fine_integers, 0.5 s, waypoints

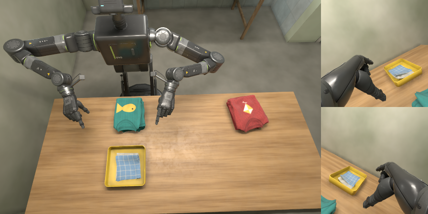R 464 -197 253, 42 35 -84, 88 9 47, 71, tips 15 -12 123, 15 106 124, 7 43 75, -10 40 66, -22 39 59. L 465 174 255, 41 -36 -84, -88 9 -47, 70, tips 15 12 123, 15 -104 124, 6 -43 74, -10 -40 66, -21 -39 60. Base. Camera 800 179 1074, -42 1 -91, 5 100 -1
46446,-19705,25322,18690,22424,8556,7113,1480,-1172,12314,1494,10567,12367,659,4314,7477,-1019,4015,6616,-2167,3940,5947,46490,17426,25496,-18669,22508,-8585,7049,1498,1160,12320,1511,-10434,12416,635,-4345,7389,-976,-4006,6583,-2099,-3946,5957,0,0,0

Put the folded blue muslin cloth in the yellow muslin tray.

46476,-19718,25310,18698,22443,8545,7148,1484,-1207,12330,1499,10605,12366,658,4341,7423,-1035,4035,6545,-2102,3952,5900,46611,17510,25330,-18684,22519,-8559,7070,1503,1192,12333,1508,-10587,12434,631,-4328,7388,-980,-4001,6558,-2076,-3947,5972,-1,11,0
